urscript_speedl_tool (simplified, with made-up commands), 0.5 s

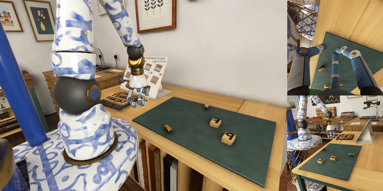R -38 283 619, -1 100 2, 81 -1 59, 19, tips 0 -32 146, 9 5 147, -8 5 146. Base. Camera 372, -3 36 93, 100 7 0

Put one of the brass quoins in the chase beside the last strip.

speedl(in_tool([-0.254, 0.041, 0.016, 0.00, -0.01, 0.28]), a=5)
rq_move(221)
set_thumb([0.000, 0.000, 0.000])
set_index([0.000, 0.000, 0.000])
set_middle([0.000, 0.000, 0.000])
set_base([0.000, 0.000, 0.000])
